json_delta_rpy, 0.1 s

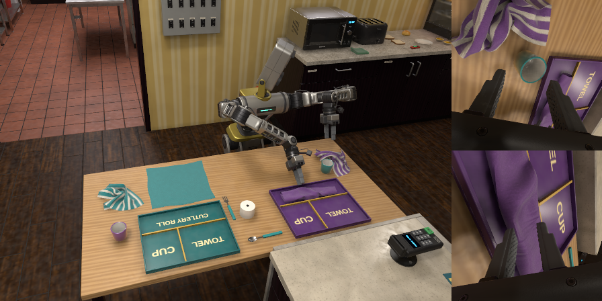R 581 -1 56, 81 -1 -59, 59 -1 81, 26. L 408 243 171, 42 0 -91, 91 -2 42, 52. Base. Camera 1708 -798 1178, -77 27 -58, 30 95 4

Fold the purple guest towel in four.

{"right": {"position": {"x": -4.2, "y": -0.6, "z": 8.2}, "rotation": {"roll": 0.0, "pitch": 2.1, "yaw": 0.0}}}
